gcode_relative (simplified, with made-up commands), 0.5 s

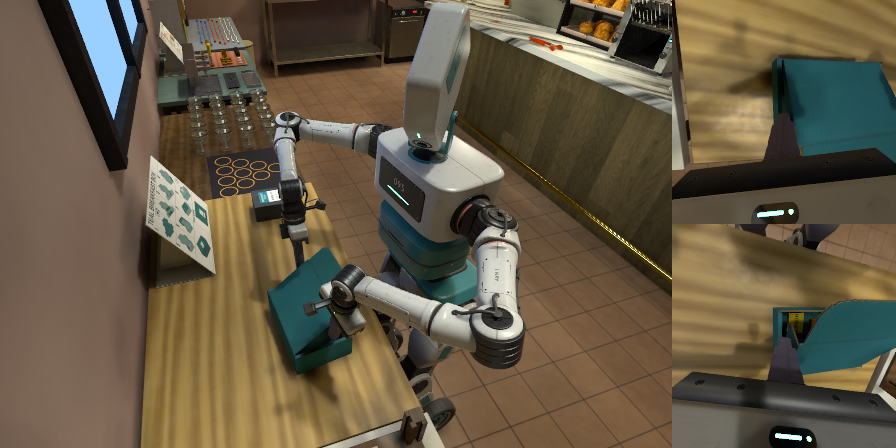R 399 -104 127, 4 23 -97, 16 96 24, 0. L 408 146 127, 2 -23 -97, 11 -97 24, 0. Base. Camera 681 703 1008, -34 -69 -64, -90 44 0

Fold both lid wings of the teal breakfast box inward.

T1 G91 G1 X18.7 Y-23.1 Z40.2
T2 G91 G1 X19.7 Y22.2 Z40.4 A0.0 B0.0 C0.0 S0.1
